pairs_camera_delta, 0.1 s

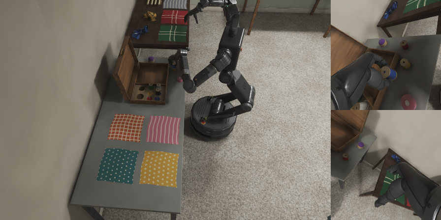R 250 -851 2220, 1 63 78, -99 -12 12, 96, tips 15 -12 123, 21 106 124, 4 106 125, -13 107 122, -28 104 102. L 78 -418 2116, 2 62 78, 71 54 -45, 29, tips 15 -23 124, 24 -68 125, 6 -67 126, -10 -43 56, -22 -42 51. Base. Camera 2336, -2 -62 -78

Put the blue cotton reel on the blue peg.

R: position x=+0 y=+0 z=+0 rotation rx=+0.1 ry=+0.0 rz=+0.0 | L: position x=-17 y=+28 z=-22 rotation rx=-0.1 ry=+0.0 rz=-0.1 grip=-15 thumb thumb_x=+1 thumb_y=-23 thumb_z=-7 index index_x=-1 index_y=+12 index_z=-3 middle middle_x=+0 middle_y=+11 middle_z=-5 ring ring_x=+0 ring_y=+0 ring_z=+0 little little_x=+0 little_y=+0 little_z=+0
